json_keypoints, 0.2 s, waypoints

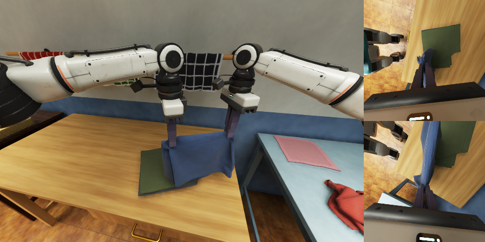R 526 -178 1103, -1 0 -100, 98 21 -1, 7. L 478 34 1103, 0 1 -100, 97 22 0, 7. Base. Head 0 32. Camera 159 1 1387, 85 0 -53, 0 -100 0
{"right": {"points": [526.7, -177.1, 1222.7, 512.9, -180.5, 1102.8, 538.9, -174.8, 1102.6]}, "left": {"points": [478.4, 33.1, 1222.9, 491.0, 36.9, 1102.9, 464.8, 30.9, 1102.9]}, "base": [0.0, 0.0, 0.000], "head": [-0.002, 0.559]}

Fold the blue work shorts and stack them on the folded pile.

{"right": {"points": [525.9, -178.4, 1222.8, 513.4, -181.0, 1102.8, 538.9, -175.6, 1102.9]}, "left": {"points": [477.8, 33.5, 1223.6, 490.7, 36.2, 1103.6, 465.4, 30.6, 1103.5]}, "base": [7.0, 0.2, 0.095], "head": [-0.009, 0.559]}
